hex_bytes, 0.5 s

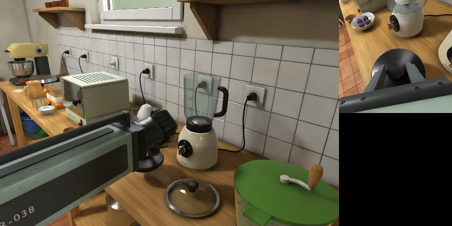R -85 435 739, -28 71 65, 92 1 39, 51. Camera 1396, 1 36 93, 100 -2 0

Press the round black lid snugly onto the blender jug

9C57FD63F8017E67FFA12
